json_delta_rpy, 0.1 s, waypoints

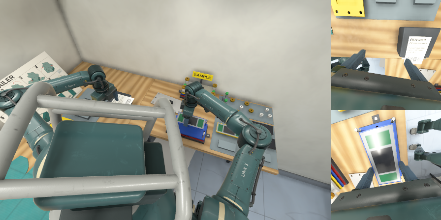R 514 -23 959, 0 0 -100, -99 -10 0, 71. L 381 372 998, 0 0 -100, 100 -9 0, 110. Base. Camera -7 -118 1654, 58 25 -77, 42 -91 2

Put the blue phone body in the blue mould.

{"right": {"position": {"x": 0.5, "y": 7.2, "z": -32.0}, "rotation": {"roll": 0.2, "pitch": -0.2, "yaw": 0.1}, "grip": 0.60}, "left": {"position": {"x": 0.5, "y": -0.3, "z": 0.4}, "rotation": {"roll": 0.0, "pitch": -0.1, "yaw": 0.7}}, "base": {"forward": 0.1, "left": -0.3, "turn_left": 0.0}}
